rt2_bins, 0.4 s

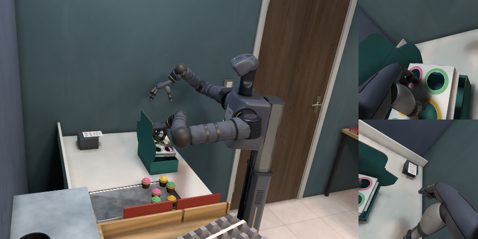R 466 -308 316, 0 0 -100, 100 0 0, 96, tips 15 -12 123, 21 106 124, 4 106 125, -13 107 122, -28 104 102. L 480 -113 144, 13 -13 -98, -88 45 -18, 19, tips 14 -22 124, 15 -67 125, 6 -45 62, -10 -43 56, -22 -42 51. Base. Camera 567 1614 932, -11 -93 -36, -99 8 10

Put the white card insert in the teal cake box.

0 128 128 128 128 128 128 0 128 128 128 128 128 128 128 128 128 128 128 128 128 128 128 131 128 103 133 131 130 244 128 128 128 128 128 128 128 128 128 128 128 128 128 128 128 128 128 128
